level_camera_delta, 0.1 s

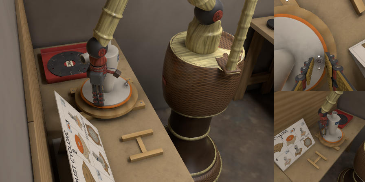R -121 895 982, 0 100 5, -18 5 -98, 28. Camera 992, 3 65 76, 100 -5 0

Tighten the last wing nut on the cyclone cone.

R500497501501500500500
